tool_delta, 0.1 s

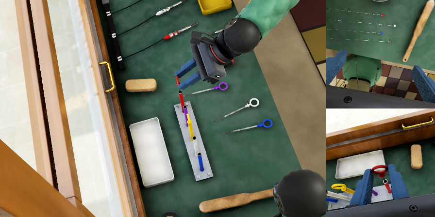R -96 1116 642, -77 61 -19, -25 -1 97, 27. L 128 1008 225, 0 100 0, -24 0 97, 110. Camera 1311, -12 89 45, 99 13 0

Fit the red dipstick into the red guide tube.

R478499517500500500473 L500500500500500500500
